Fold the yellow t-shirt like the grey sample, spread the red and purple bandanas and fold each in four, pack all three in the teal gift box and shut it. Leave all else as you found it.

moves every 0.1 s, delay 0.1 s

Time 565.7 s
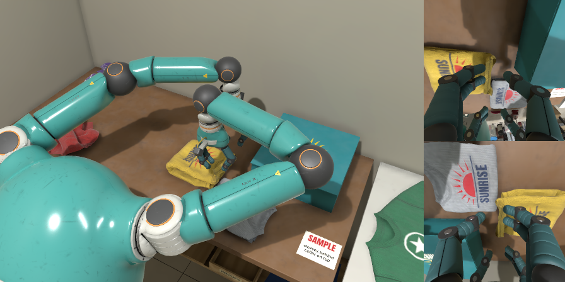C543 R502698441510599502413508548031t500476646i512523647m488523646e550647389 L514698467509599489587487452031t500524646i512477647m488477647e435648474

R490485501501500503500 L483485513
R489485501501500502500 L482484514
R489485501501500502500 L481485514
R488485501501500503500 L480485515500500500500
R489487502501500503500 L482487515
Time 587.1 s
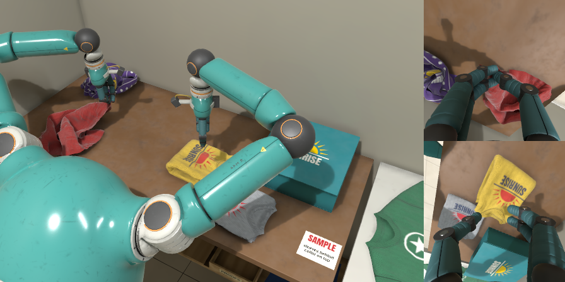C543 R493685456500600500498500600045t500469646i512531647m488531646e542637402 L411696515507599512494512401000t500505644i512499646m488501644e335640489

hold
hold
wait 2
R495500502501496500500t500505500i500495500m500495500 L498500501
R489500504501491500500 L497499502500499500500e498504501
R486500505500489500500t500505500i500495500m500495500 L497499503500498500500e498506502
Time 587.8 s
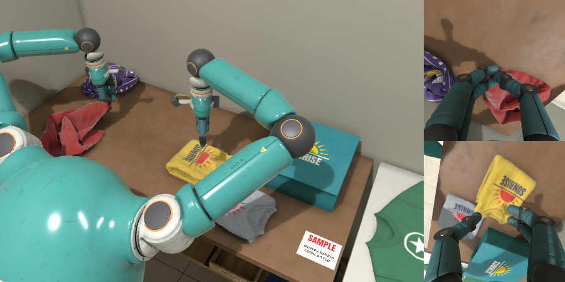C543 R492685457500600500496500600043t500470646i512530647m488530647e542637402 L411696515507599512494512401000t500505644i512499646m488501644e335640489

R486500506501489500500t500501500i500499500m500499500 L496499504499497500500e498505501
R485501506501488501500t500506498i500495499m500496499 L496499504
R484501506501488501500t500502500i500497500m500497500 L495498503499498500500
R483501506501487500500t500507498i500495499m500495499 L495498503499497500500
R483500507501486500500t500499501i500500501m500499501 L495498504499497500500
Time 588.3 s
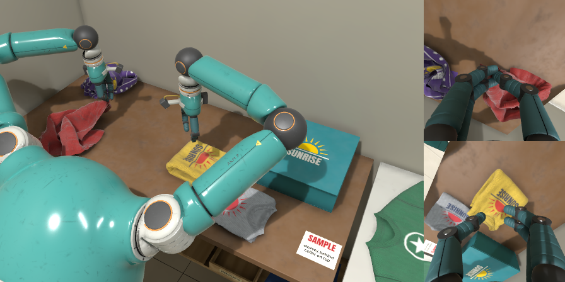C543 R484685460499600502474498597030t500477645i512523646m488524646e538637408 L409695517506599511498511401000t500505644i512499646m488501644e334642490

R482501507501486500500 L494498504499497500500
R481502508501486500500i500501500 L493498505499496500500
R480501508501485501500 L493498505499496500500
R479501509501484501500e487499515 L494498505499497500500
R479502509501483500500 L494498505499496500500
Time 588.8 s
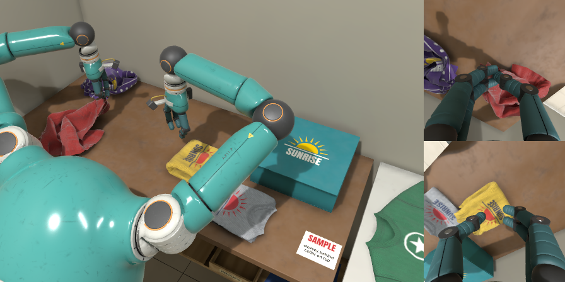C543 R474685464498600503449496586030t500476645i512523646m488523647e533638417 L406694519506599509505509400000t500505644i512499646m488501644e332643489

R478502509501483500500 L492498506499496500500
R477502510501483501500 L492497506499496500500
R476503511501483501500 L492497506498496500500
R476503511501483500500 L492497506498496500500
R476502511501482500500 L492497506499496500500
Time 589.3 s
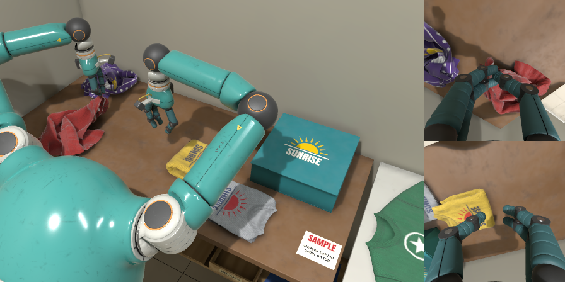C543 R461687469496600504424495565030t500476646i512523646m488523647e524639426 L402692522505600507512506401000t500505644i512499646m488501644e330644488

R475502511501482501500e480502516 L492497506499495501500
R475503512501482501500e481502514 L492497506499495501500
R476503513502482500500 L492497506499496500500
R476504513502482500500 L491497506498495500500
R475504512501482501500 L492497506498495500500
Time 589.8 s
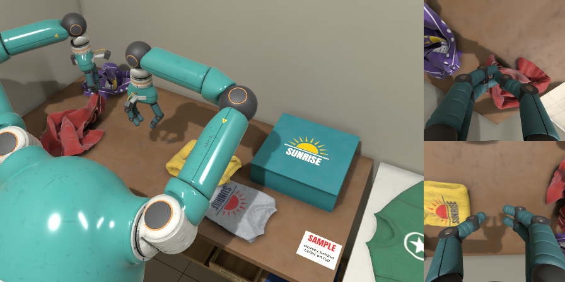C543 R448688476495600504407494535030t500476646i512523646m488523647e513641435 L397691526504600505520504402000t500505644i512499646m488501644e329644488

R475504512501482501500 L492498506499496500500
R475504513501483500500 L492498506499496500500
R475504513501484500500 L492497506499496500500
R476505514501485499500e474503510 L492497506499496500500
R477507514501486499500e473502509 L493497506499496500500
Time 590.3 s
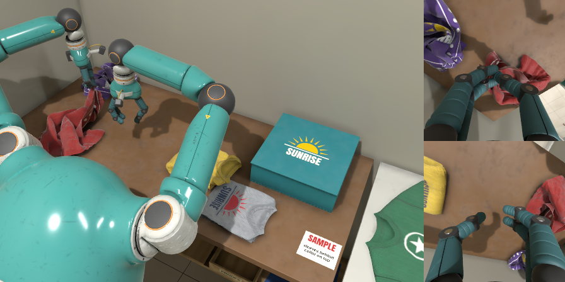C543 R434690483493600504400493503030t500476646i512523646m488523647e500645442 L392689529504600502529501404000t500505644i512499646m488501644e328645487

R476509513501487499500e473503508 L493498505499496500500
R476510512501487499500 L493498505499496500500
R477511512500487499500 L493497505499496500500
R478512512500488499500 L494498505499496500500
R479512512501489499500 L494498505499497500500
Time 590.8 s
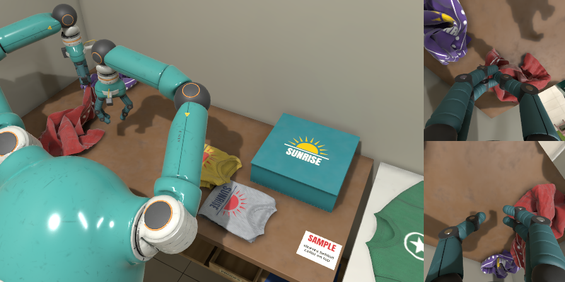C543 R421695490495600503403495477030t500476646i512523646m488523647e485647447 L388688532504600500536499407000t500505644i512498646m488501644e328645487

R480511512501489499500 L494498504499497500500
R480511511501489499500 L495498503499497500500
R480511510500490499500 L495498503499497500500
R482511510500491499500 L496499503499498500500
R483510510501491499500 L496499503499498500500
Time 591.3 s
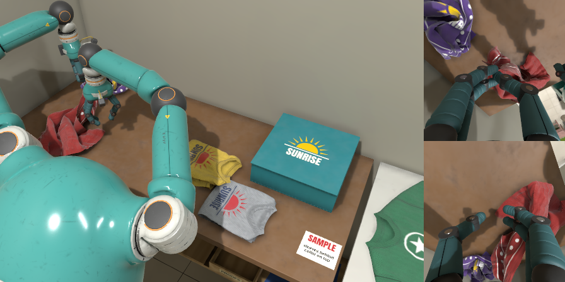C543 R410701496496600502410497457030t500476646i512523646m488523647e469652448 L385687534505600499541497409000t500505644i512499646m488501644e327645487

R484509509501491500500 L497499503
R485508508501493500500 L497499502500499500500
R491505505501496500500 L498499501500499500500
hold
R500500500500500500500 L501500500
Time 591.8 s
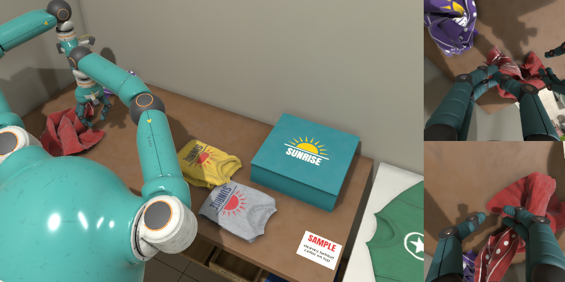C543 R402706500497600502416499445030t500476646i512523646m488523647e457656447 L384686535505600498544496410000t500505644i512498646m488501644e327645487

hold
hold
hold
R500502501500499500500
R498505501499498500500
